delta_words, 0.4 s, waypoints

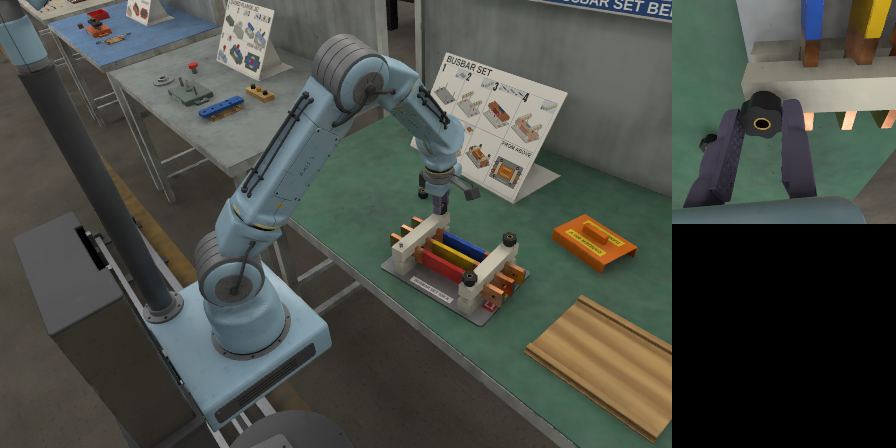R 155 716 897, 0 100 0, -59 0 -81, 29. Camera 824, -8 63 77, 99 12 0

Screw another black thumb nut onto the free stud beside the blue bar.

R left 6 down 1 away 11 cw 53 close 29
